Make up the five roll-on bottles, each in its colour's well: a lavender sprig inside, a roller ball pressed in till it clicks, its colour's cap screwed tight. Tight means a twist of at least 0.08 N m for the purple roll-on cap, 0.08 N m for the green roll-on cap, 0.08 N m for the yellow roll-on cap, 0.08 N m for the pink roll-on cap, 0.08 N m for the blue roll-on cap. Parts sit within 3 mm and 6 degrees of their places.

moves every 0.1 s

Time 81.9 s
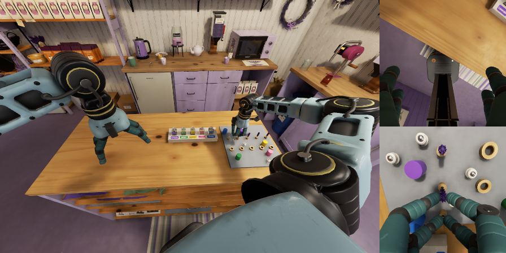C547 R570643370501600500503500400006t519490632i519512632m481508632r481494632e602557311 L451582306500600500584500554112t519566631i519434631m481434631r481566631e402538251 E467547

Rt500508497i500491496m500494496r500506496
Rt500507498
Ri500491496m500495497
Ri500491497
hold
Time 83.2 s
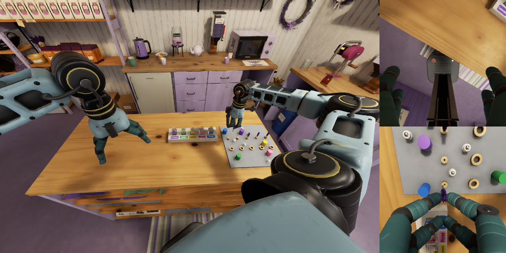C547 R556626372500600499504499400004t519492632i519512632m481507630r481494630e601556312 L451582306500600500584500554112t519566631i519434631m481434631r481566631e402538251 E467547

R428478509e471513530
R426484508499500502500
R424488508
R423491507499499502500
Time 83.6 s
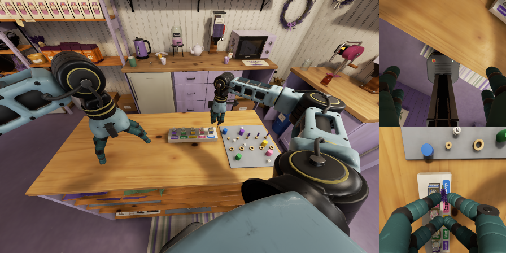C547 R536620373499600498504498400004t519492632i519512632m481507630r481494630e591561322 L451582306500600500584500554112t519566631i519434631m481434631r481566631e402538251 E467547

R422494508
R422497508
R422501508499500501500
R424504508
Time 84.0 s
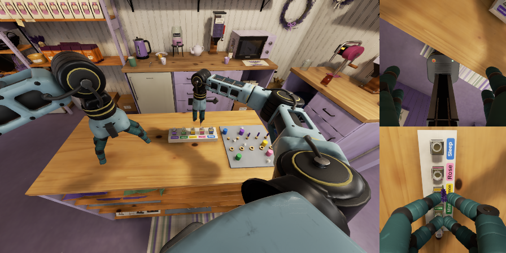C547 R509619376498600497504497400004t519492632i519512632m481507630r481494630e573566331 L451582306500600500584500554112t519566631i519434631m481434631r481566631e402538251 E467547

R427507507499500502500
R438509506
R452511505
R471510504
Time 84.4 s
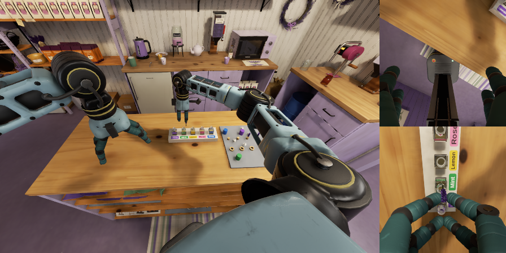C547 R491620377497600496504496400004t519492632i519512632m481507630r481494630e555568335 L451582306500600500584500554112t519566631i519434631m481434631r481566631e402538251 E467547

hold
hold
hold
hold
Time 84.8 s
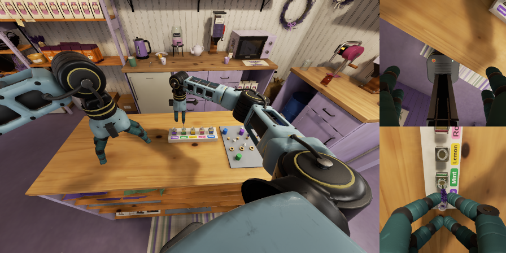C547 R488622377496600496504496400004t519492632i519512632m481507630r481494630e552568335 L451582306500600500584500554112t519566631i519434631m481434631r481566631e402538251 E467547

hold
R499509502
R499516502
R500525502
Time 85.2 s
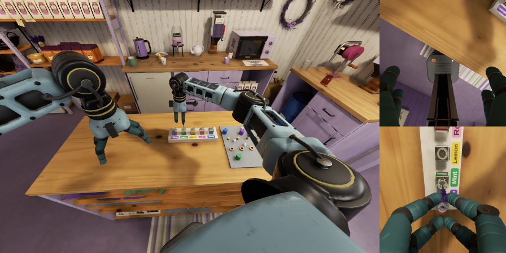C547 R488623377496600496504496400004t519492632i519512632m481507630r481494630e552569335 L451582306500600500584500554112t519566631i519434631m481434631r481566631e402538251 E467547

R500529502
R500529502
R500526502501500501500
R500520502
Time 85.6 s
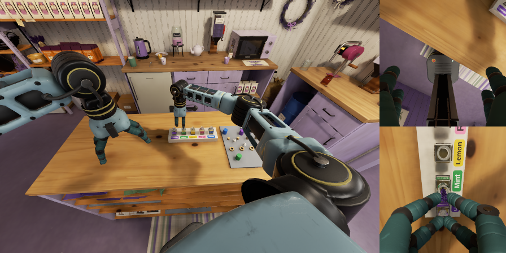C547 R487632377496600497504497400004t519492632i519512632m481507630r481494630e551572334 L451582306500600500584500554112t519566631i519434631m481434631r481566631e402538251 E467547

R500516501
R500510501500500500500
hold
hold
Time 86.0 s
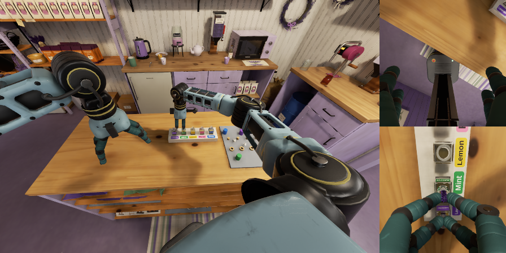C547 R487635377496600497504497400004t519492632i519512632m481507630r481494630e551573334 L451582306500600500584500554112t519566631i519434631m481434631r481566631e402538251 E467547

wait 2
R501502502
Rt500504498i500492497m500496498r500504498
Rt500501499i500497499m500499499r500501499
Rt500499500i500501500m500501500r500499500
Rt500497500i500504500m500503500r500497500
Rt500496500i500505500m500504500r500496500
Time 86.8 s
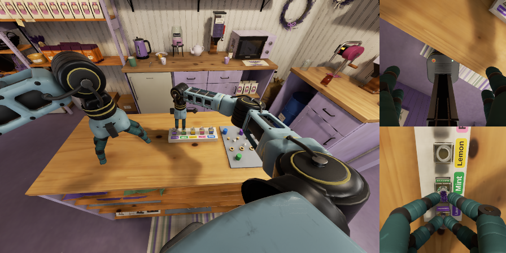C547 R488635377496600497504497400009t519489632i519515632m481509630r481492630e551573334 L451582306500600500584500554112t519566631i519434631m481434631r481566631e402538251 E467547

Rm500503500
Ri500499500r500496501
Rm500502501
Ri500497499
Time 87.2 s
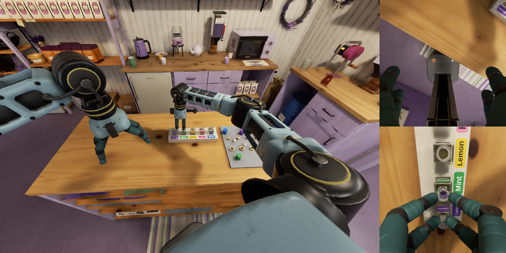C547 R488635377496600497504497400012t519487632i519515632m481512631r481489631e551573334 L451582306500600500584500554112t519566631i519434631m481434631r481566631e402538251 E467547

Ri500498499r500498500
Rt500500499
Rm500501500
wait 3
R505495502t500494500i500505500m500506500r500494500
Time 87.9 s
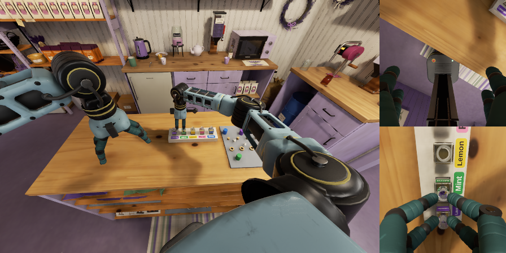C547 R488635377496600497504497400011t519487631i519514631m481513631r481487631e551573334 L451582306500600500584500554112t519566631i519434631m481434631r481566631e402538251 E467547

R512488501
R530486500
R548488499
R563493498500500499500i500501500
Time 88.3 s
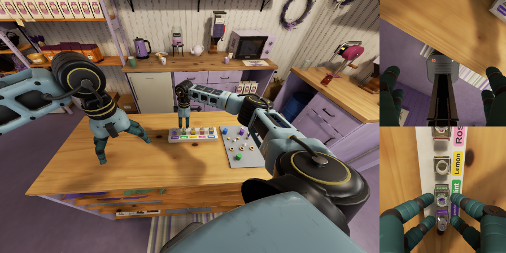C547 R495631377496600497504497400021t519481631i519518631m481519631r481481631e559572334 L451582306500600500584500554112t519566631i519434631m481434631r481566631e402538251 E467547

R570497498
R573500497500499499500
R574502497500499499500
R574503497
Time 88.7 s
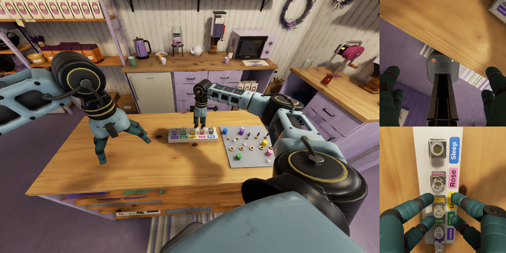C547 R516630376496600498505498400022t519481631i519519631m481519631r481481631e577569329 L451582306500600500584500554112t519566631i519434631m481434631r481566631e402538251 E467547

R574504496500500498500
R575505496
R575506496
R574507497500500499500
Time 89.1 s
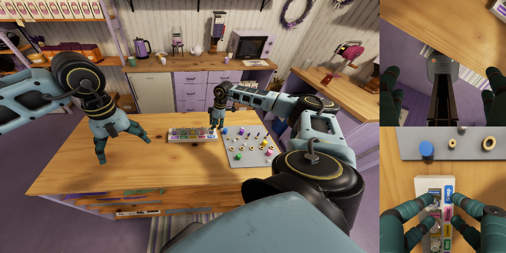C547 R540631374497600499504499400022t519481631i519519631m481519631r481481631e592563320 L451582306500600500584500554112t519566631i519434631m481434631r481566631e402538251 E467547

R574507497500500499500
R574508497
R574509497500500498500
R573510497
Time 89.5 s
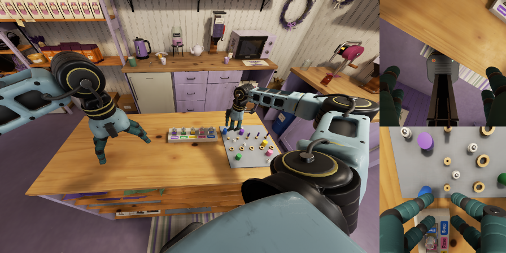C547 R563633372498600499505499400022t519481631i519519631m481519631r481481631e601557312 L451582306500600500584500554112t519566631i519434631m481434631r481566631e402538251 E467547

R569511497
R558513498501500499500
R544513499501500499500
R528510500
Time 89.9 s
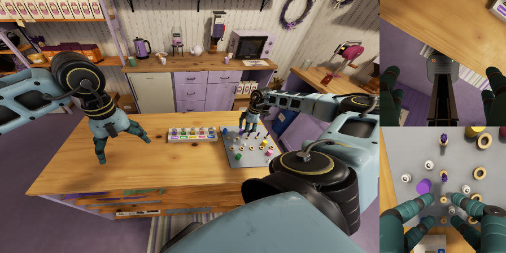C547 R580635371499600500505500400022t519481631i519519631m481519631r481481631e605553306 L451582306500600500584500554112t519566631i519434631m481434631r481566631e401538251 E467547

hold
R506504502500500499500
hold
hold
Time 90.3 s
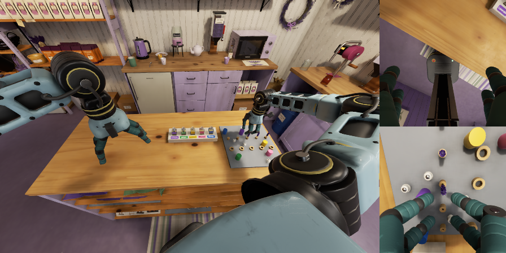C547 R585637371500600500505500400022t519481631i519519631m481519631r481481631e606552306 L451582306500600500584500554112t519566631i519434631m481434631r481566631e401538251 E467547

hold
R499510501t500503500i500497500m500497500r500503500
R499517500i500495499m500495499r500505499
R499521500i500498500m500498500r500502500
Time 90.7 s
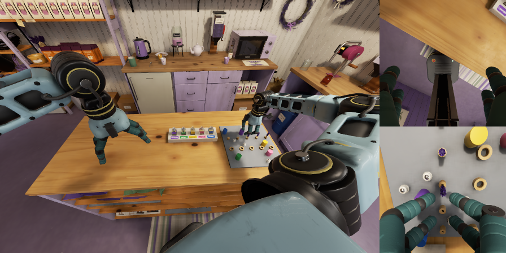C547 R585639371500600500505500400016t519483631i519516631m481516631r481484631e605553306 L451582306500600500584500554112t519566631i519434631m481434631r481566631e401538251 E467547

R500519501t500502500i500496499m500496499r500504499
R500514501t500499500i500501500m500501500r500499500
Rt500500501m500501500r500499500
Rr500499501
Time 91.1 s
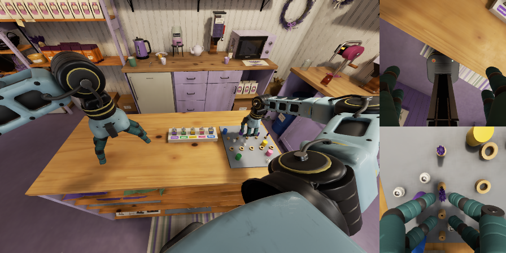C547 R585643370500600500505500400016t519483631i519516631m481516631r481484631e605554307 L451582306500600500584500554112t519566631i519434631m481434631r481566631e401538251 E467547

Rt500505500i500496500m500496500r500504500
Rt500506499r500504500
Rt500506499r500505500
Rt500505500i500496500m500496500r500504500
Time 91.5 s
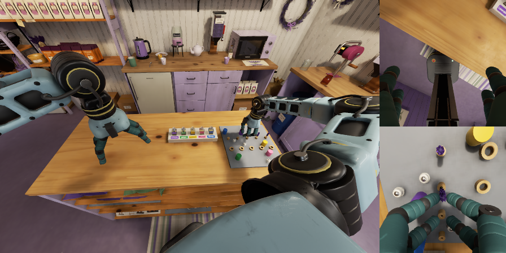C547 R585643370500600500505500400007t519489631i519513631m481512631r481488631e605554307 L451582306500600500584500554112t519566631i519434631m481434631r481566631e401538251 E467547

Rt500500501i500501500m500496500r500504500
Rt500499500m500496500r500504500
Rm500496501r500504501
Rm500496500r500504500
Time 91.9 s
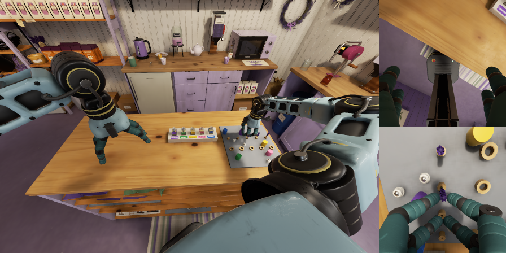C547 R585643370500600500505500400009t519489631i519514631m481508631r481493631e605554307 L451582306500600500584500554112t519566631i519434631m481434631r481566631e402538251 E467547

Rt500501500m500498500r500502500
Rt500505498i500494498m500496497r500505497
Rt500505500i500496500m500497500r500503500
Rt500501500i500500501m500499500r500501500
Rt500503499i500495499m500494498r500506498
Rt500503498i500494497m500493497r500507497
Rt500505498i500492497m500492497r500509497
